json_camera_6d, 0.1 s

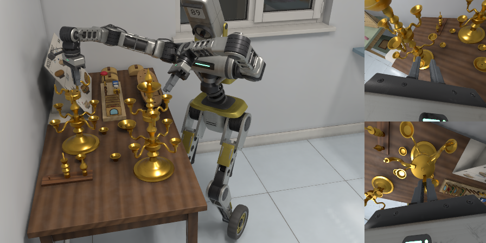R -453 -170 1620, 1 87 50, -66 -37 65, 9. L -62 -138 1586, -51 83 -22, -43 -2 90, 24. Base. Camera 1743, -1 -87 -50
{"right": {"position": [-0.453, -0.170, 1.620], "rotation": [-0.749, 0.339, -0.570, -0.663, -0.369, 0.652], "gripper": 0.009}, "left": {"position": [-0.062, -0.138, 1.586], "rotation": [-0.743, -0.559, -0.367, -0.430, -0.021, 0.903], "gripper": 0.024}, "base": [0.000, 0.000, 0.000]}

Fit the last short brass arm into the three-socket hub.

{"right": {"position": [-0.454, -0.166, 1.621], "rotation": [-0.749, 0.339, -0.569, -0.663, -0.369, 0.652], "gripper": 0.000}, "left": {"position": [-0.062, -0.138, 1.586], "rotation": [-0.743, -0.559, -0.367, -0.431, -0.020, 0.902], "gripper": 0.024}, "base": [0.000, 0.000, 0.000]}
